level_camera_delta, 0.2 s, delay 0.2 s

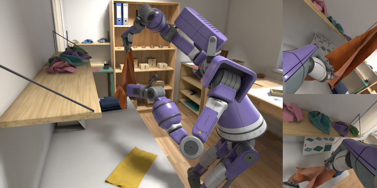R -71 148 1127, 0 100 0, -85 0 52, 0, tips 14 46 125, 22 52 126, 4 50 126, -12 46 122. L -39 343 1087, -5 21 98, 100 0 5, 0, tips 10 -39 125, 21 -44 123, 3 -49 126, -13 -47 122. Base. Camera 1460, 1 33 94, 100 -2 0

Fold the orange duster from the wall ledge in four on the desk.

R522521500498497501501t505536481i496476488m501488493r500501500 L503506463478508504500t509463481i496517491m501512494r500500500
